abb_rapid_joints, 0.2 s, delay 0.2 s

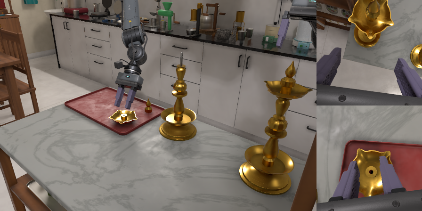R joints 59 32 -109 75 -11 -29 -79, 584 -161 81, 58 16 -80, 27 -96 0, 37. L joints -2 23 2 134 50 -115 146, 415 370 368, 41 4 -91, 8 -100 -1, 94. Torso joints 617. Base. Camera 1177 525 524, -68 -58 -44, -65 76 1
T_ROB_R: MoveAbsJ [59.2,31.6,-109.5,74.9,-10.7,-28.6,-79.1], vmax, fine, tool0;
T_ROB_R: g_MoveTo 36.8;
T_ROB_L: MoveAbsJ [-1.7,22.6,2.1,133.8,49.7,-115.1,145.5], vmax, fine, tool0;
T_ROB_L: g_MoveTo 94.0;
Set_torso [617.0];
Set_base [0.0,0.0,0.0];

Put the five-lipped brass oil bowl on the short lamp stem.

T_ROB_R: MoveAbsJ [57.6,29.8,-109.9,71.6,-9.0,-27.5,-79.7], vmax, fine, tool0;
T_ROB_L: MoveAbsJ [-1.7,22.6,2.2,133.8,49.7,-115.2,145.4], vmax, fine, tool0;
Set_base [-0.1,0.2,0.0];
